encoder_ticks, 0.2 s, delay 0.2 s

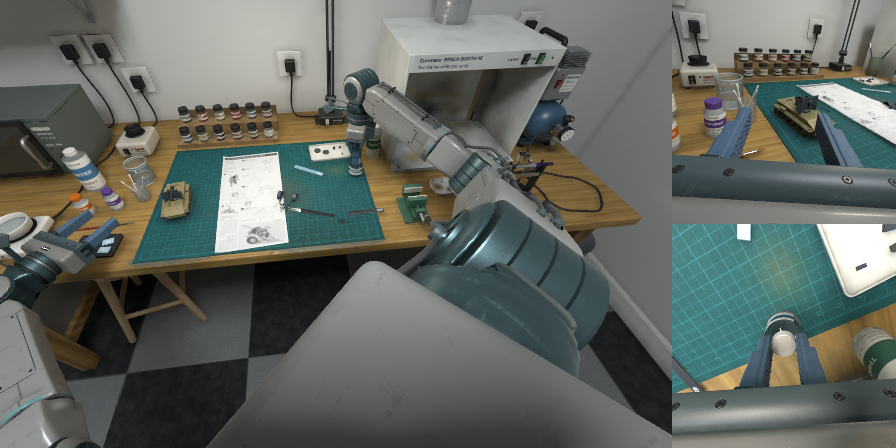R joints 18 62 81 60 -104 147, 498 -673 61, 0 1 -100, 42 -91 -1, 23. L joints 44 -11 50 77 -63 96, 794 -87 95, 34 -94 -4, -94 -34 0, 64. Torso joints 624. Camera 103 -65 582, 41 -52 -75, -79 -61 0
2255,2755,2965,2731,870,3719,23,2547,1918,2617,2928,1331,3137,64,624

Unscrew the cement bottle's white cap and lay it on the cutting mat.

2273,2771,2977,2746,844,3728,13,2547,1918,2617,2928,1331,3137,64,624
